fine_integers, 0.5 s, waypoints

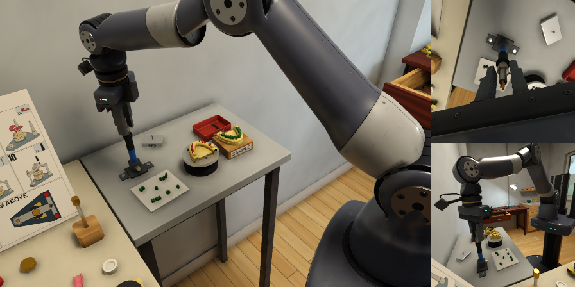R 669 -21 145, 0 0 -100, 29 -96 0, 23. Base. Camera 127 452 599, 42 -68 -60, -87 -49 -5
66877,-2086,14451,31035,4630,-59,2343,0,0,0

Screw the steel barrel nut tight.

66872,-2112,14492,25027,19002,-43,2228,-10,3,1
